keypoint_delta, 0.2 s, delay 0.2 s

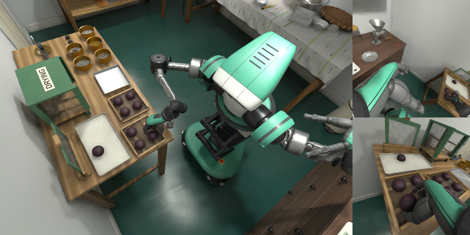R -52 856 396, -6 95 -31, -98 0 19, 34, tips 17 13 124, 15 79 125, 7 45 65, -10 43 57, -22 41 52. L 429 459 226, -73 63 26, 13 -24 96, 96, tips 15 12 123, 21 -106 124, 4 -106 125, -13 -107 122, -28 -104 102. Base. Camera 891, 7 86 50, 100 -8 0

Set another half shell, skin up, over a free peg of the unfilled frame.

R500512500485501502515501497t501508499i501493500m500500500r500500500l501500500 L500500500 B500500500
